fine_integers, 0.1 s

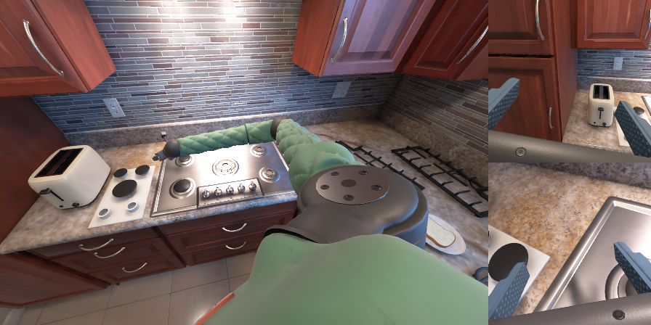R 921 -253 103, 81 7 -59, 9 -100 0, 98. L 562 575 577, 91 -40 -7, -41 -88 -26, 110. Base. Head -47 44. Camera 117 -57 702, 49 -53 -69, -73 -69 1
92057,-25269,10341,-27605,-1284,-14115,9795,56198,57549,57731,20987,-7362,20640,11000,0,0,0,-8140,7598

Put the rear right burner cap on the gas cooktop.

93268,-19887,10072,-27462,-1420,-14146,9795,56140,57490,57765,20974,-7386,20662,11000,-2,11,2,-8137,7598
